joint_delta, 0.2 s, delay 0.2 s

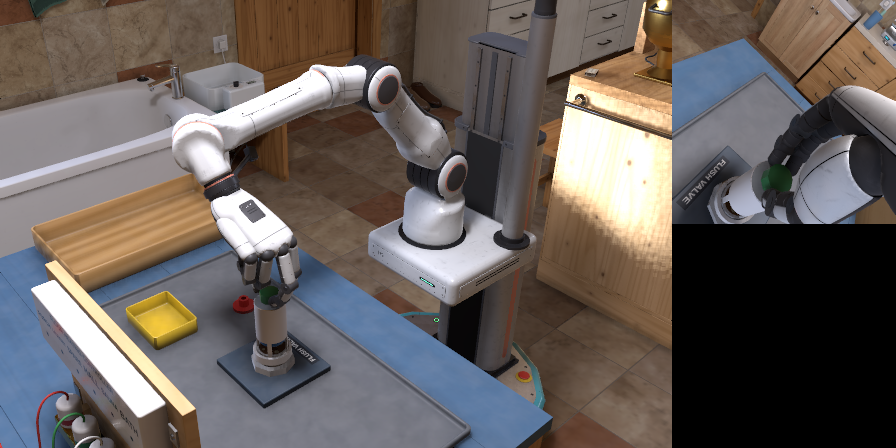R joints -1 34 62 1 110 -138, 660 143 194, 2 0 -100, -20 98 0, 27, tips 22 42 176, 34 89 178, 8 90 179, -15 61 79, -31 59 72. Torso joints 373. Base. Camera 1261 1040 972, -56 -66 -51, -76 65 0

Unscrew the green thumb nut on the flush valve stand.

R480619306296787214485t498516496i498490497m500491497r500501500l501500500 B500500500
